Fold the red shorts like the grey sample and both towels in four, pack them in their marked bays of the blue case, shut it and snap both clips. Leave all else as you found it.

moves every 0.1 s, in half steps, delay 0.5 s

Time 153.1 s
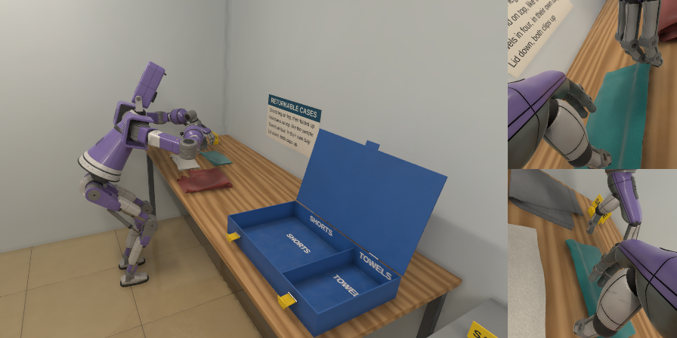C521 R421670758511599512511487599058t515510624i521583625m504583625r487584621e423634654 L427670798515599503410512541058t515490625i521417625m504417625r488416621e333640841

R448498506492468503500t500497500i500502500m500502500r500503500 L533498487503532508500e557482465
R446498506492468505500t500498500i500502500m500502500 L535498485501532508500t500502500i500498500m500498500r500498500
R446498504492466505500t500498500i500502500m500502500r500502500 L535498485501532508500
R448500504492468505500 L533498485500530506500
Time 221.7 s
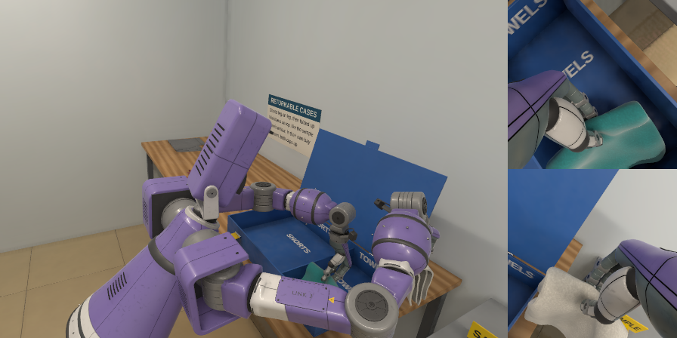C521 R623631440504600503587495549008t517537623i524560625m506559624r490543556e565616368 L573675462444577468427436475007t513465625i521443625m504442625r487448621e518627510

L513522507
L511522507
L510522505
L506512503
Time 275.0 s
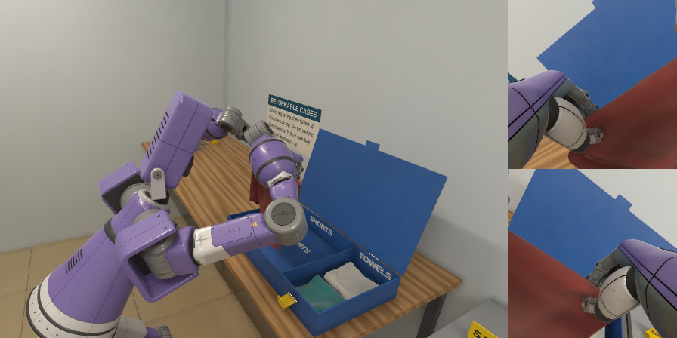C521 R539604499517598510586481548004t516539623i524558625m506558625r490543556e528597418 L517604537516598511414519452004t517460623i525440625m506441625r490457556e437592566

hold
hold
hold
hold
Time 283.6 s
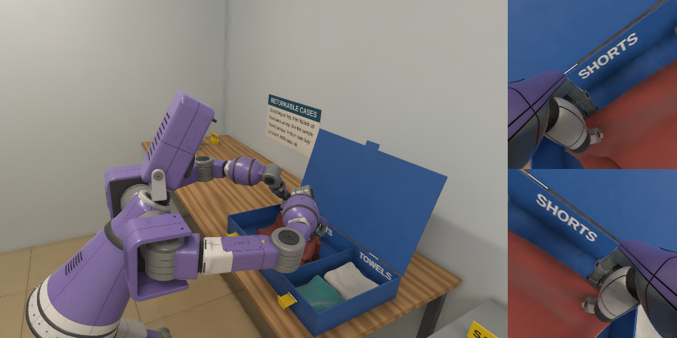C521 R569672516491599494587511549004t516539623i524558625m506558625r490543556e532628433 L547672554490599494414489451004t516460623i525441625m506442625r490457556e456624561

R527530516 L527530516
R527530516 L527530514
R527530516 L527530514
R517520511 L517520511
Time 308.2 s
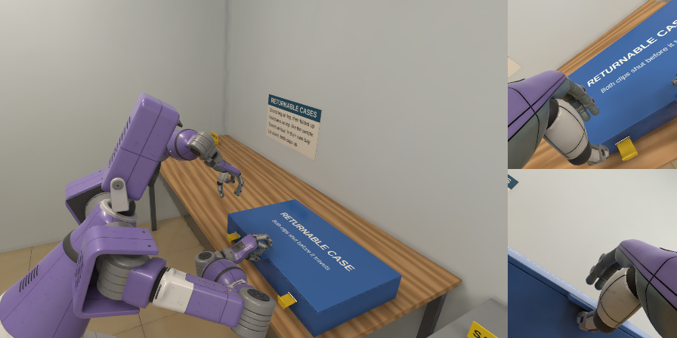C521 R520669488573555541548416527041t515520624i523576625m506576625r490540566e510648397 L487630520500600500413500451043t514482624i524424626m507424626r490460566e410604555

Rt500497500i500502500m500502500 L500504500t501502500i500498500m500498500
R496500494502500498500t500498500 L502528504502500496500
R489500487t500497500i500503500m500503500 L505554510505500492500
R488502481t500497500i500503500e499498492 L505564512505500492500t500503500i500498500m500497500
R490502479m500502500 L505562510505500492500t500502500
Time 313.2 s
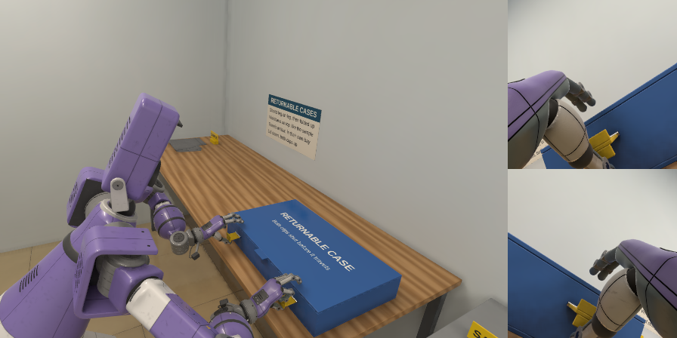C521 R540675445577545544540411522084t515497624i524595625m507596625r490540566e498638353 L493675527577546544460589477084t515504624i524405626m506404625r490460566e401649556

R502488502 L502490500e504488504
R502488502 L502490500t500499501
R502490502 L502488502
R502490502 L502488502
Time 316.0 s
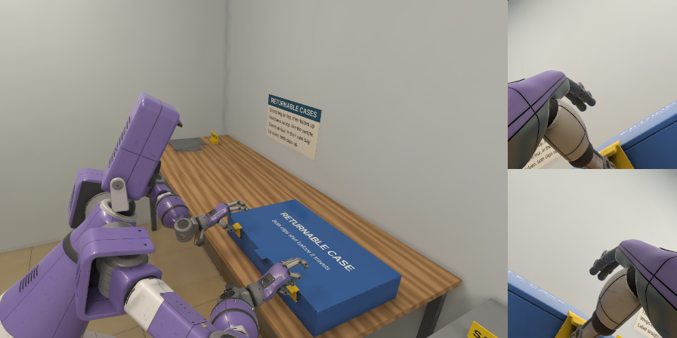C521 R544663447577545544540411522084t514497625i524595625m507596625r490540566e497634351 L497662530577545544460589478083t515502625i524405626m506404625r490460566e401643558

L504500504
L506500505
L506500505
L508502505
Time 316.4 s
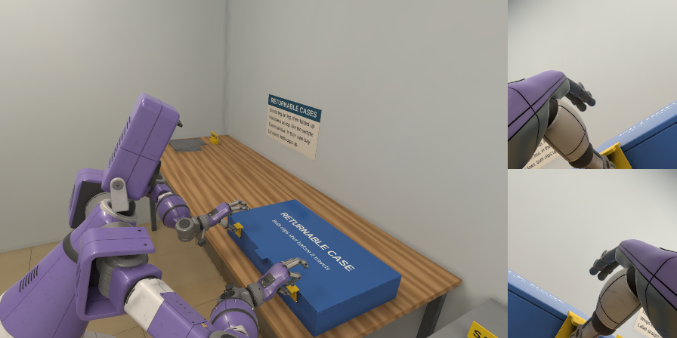C521 R544663447577545544540411522084t514497625i524595625m507596625r490540566e497634351 L498662530577545544460589478083t515503624i524405626m506404625r490460566e402643557

L508502505
Lt499496501
Lt500496501
Lt500495501
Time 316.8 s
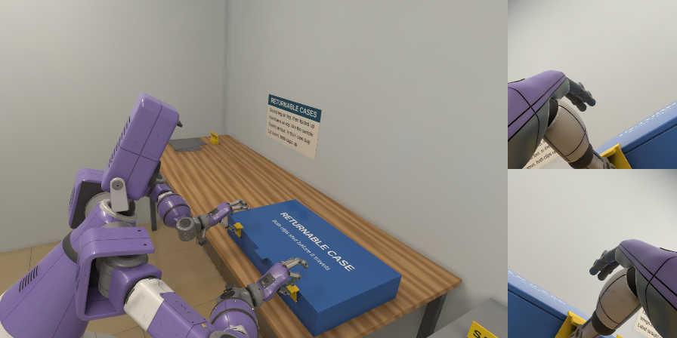C521 R543663447578545544540411522084t515497625i524595625m507596625r490540566e497634351 L499662531577546544460589478085t515505624i524405626m506404625r490460566e402642557

hold
Lt500495501
R504500502 Lt501494501
R506500501
R506500503 Lt501494501
R504500504 Lt501494501
R504500504
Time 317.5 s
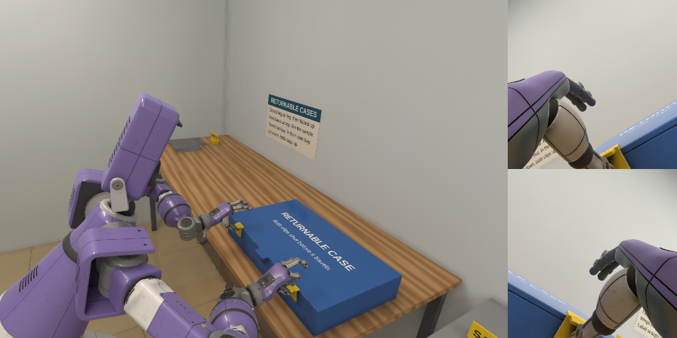C521 R543663447577545544540411522083t515497625i524595625m507596625r490540566e497634351 L499662531577546544460589478085t514504624i524405626m506404625r490460566e402642557

R506500501 Lt501493501
R506500501
R504500502
R504500504
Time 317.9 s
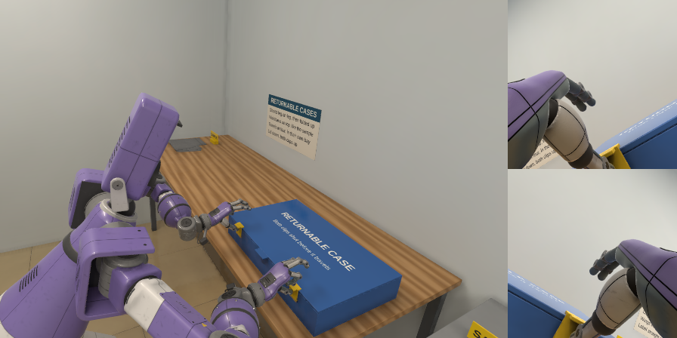C521 R544662447577545544540411522083t515497625i524595625m507596625r490540566e497634351 L499662531577546544460589478084t514504624i524405626m506404625r490460566e402642557

R506500503t501501499 Lt502493501
R506500503e504496506
R506500503e504496506
Rt501503500e504494504
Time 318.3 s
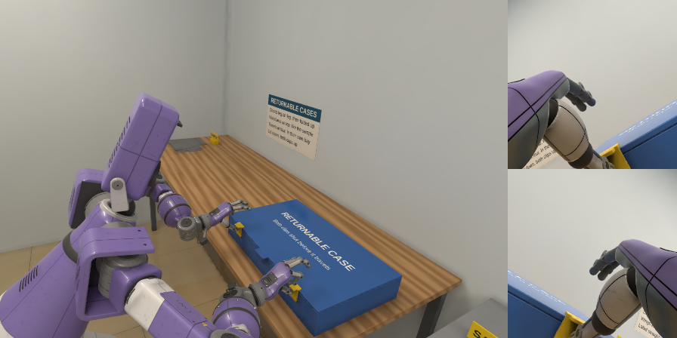C521 R545662448577545544540411522083t515497625i524595625m507596625r490540566e498634351 L499662531577546544460589478083t514503624i524405626m506404625r490460566e402642557

hold
Rt501504501
hold
R496500498t501502501i500502500m500502500 L496500498t501497500i500498499m500498500e500494502
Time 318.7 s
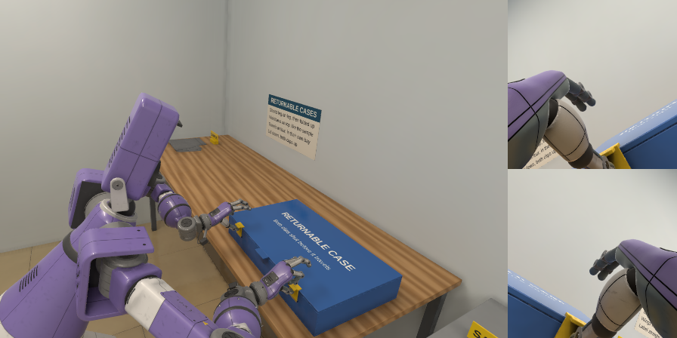C521 R546662448577546544540411522085t515495624i524595625m507596625r490540566e498633352 L500662531577546544460589478083t515502624i524405626m506404625r490460566e402642557

R483500489 L481500490t501498500e496498500
R470502482502500498500t501500501i500504500m500504500 L468500481500500498500t501502501i500496500m500497501e490504501
R464504479t500497500 L462504477500500496500t500506500m500498500e488510501
R464506479502500496500t499495500i500503500m500503500 L462506481
R468510479503500494500m500502500 L463510485502500496500t499505499i500498500m500498500
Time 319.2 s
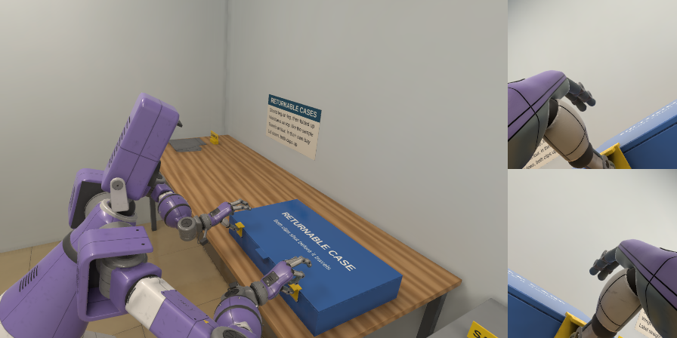C521 R546662448577546544540411523085t515496624i524595625m507596625r490540566e498632352 L500662531577546544460589478082t515501625i524405626m506404625r490460566e402642557

R468514477503500494500t500496499i500503500m500503500 L461512489503500494500t499506499i500497499m500496500
R468516477503500494500 L457516494505500492500
R468514477503500494500t500497499i500502500m499503500 L457516494505500492500t500503499i500498499m500497500
R468516477505500494500i500501500 L459516493503500494500e480508500
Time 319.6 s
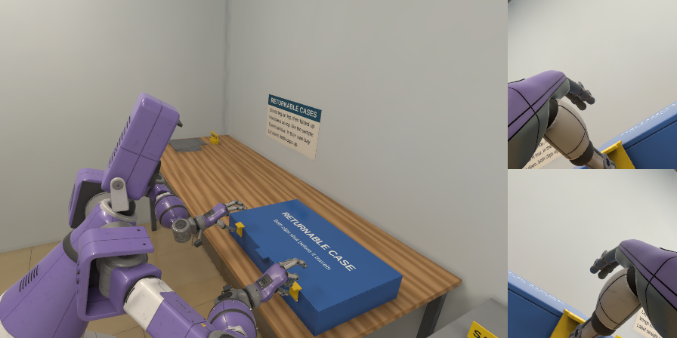C521 R541663445578545544539411522088t516496625i524599625m507599625r490540566e496633350 L494662528578544544461590478086t516502625i524400626m506401625r490460566e401643558

R470516476505500492500i500501500m500502500 L461514495503500494500t500502500i500498500m500498500
R470516476503500492500t500499500 L459516495503500492500
R470514476503500492500t500499500i500501500m500502500 L459516493503500492500i499499500m500498500
R470514476505500494500 L459516495505500492500
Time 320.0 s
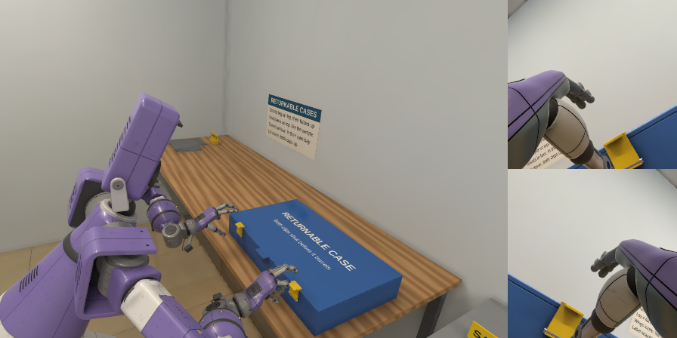C521 R534665440580540545535408520096t515492624i524603625m507602625r490540566e493635347 L486665526580540545465592480096t515509624i524398625m506398625r490460566e396646557

R470516474505500494500t500499500i500502499m500502500 L460516497505500494500t500501500i500499500
R472516474503500492500 L458516498505500494500m500499500e463516493
R476512480503500492500 L464512497503500494500e463518491
R487506489 L482506498502500496500e479512494
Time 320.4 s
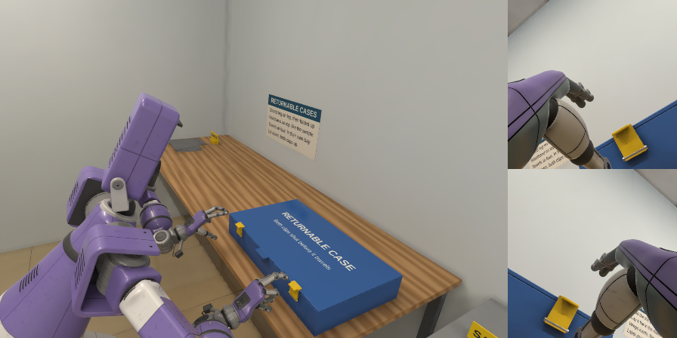C521 R527668435582534546530406517096t515489623i524604625m506604625r490540566e491637345 L477668524582535546470594483096t515511623i524395625m506395625r490460566e391648557

L496502500
hold
hold
hold
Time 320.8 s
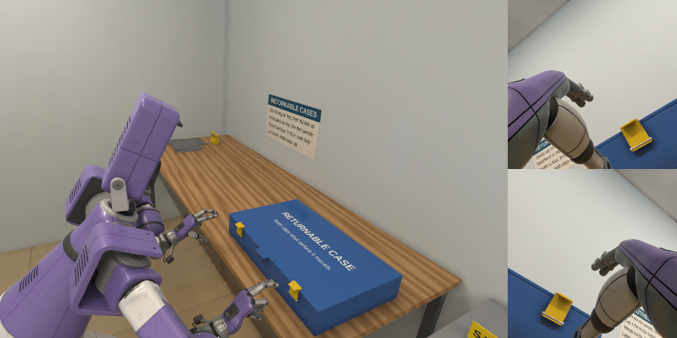C521 R521671430583528547525404514096t515488623i524605624m506606625r490540566e489639344 L468671523584528547475596486096t515512623i524395624m506394625r490460566e385651556

hold
hold
hold
hold
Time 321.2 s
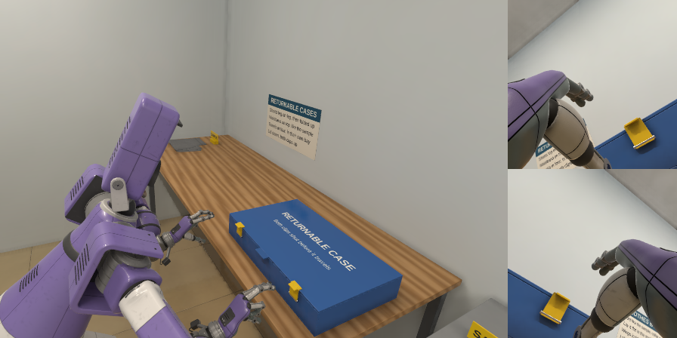C521 R519671429584526548523403513096t515488623i524606624m506606625r490540566e489640344 L466671523584527547477596487096t515512623i524394624m506394625r490460566e382653555

hold
hold
hold
hold
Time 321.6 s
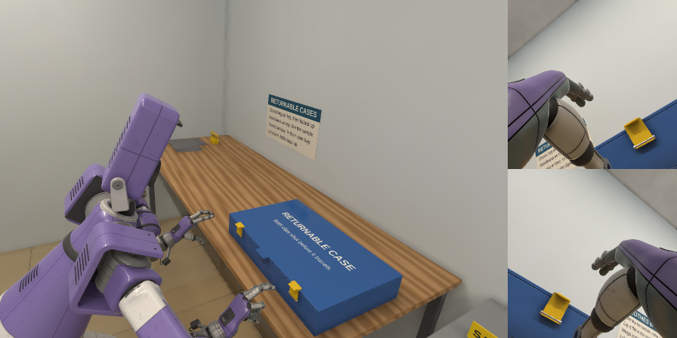C521 R519671429584526548523403513096t515488623i524606624m506606625r490540566e489640344 L466671523584527547477596487096t515512623i524394624m506394625r490460566e382653555

hold
hold
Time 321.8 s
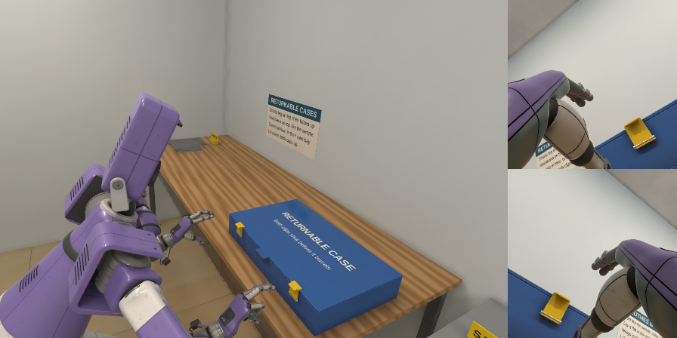C521 R519671429584526548523403513096t515488623i524606624m506606625r490540566e489640344 L466671523584527547477596487096t515512623i524394624m506394625r490460566e382653555

hold
hold
hold
hold
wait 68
done
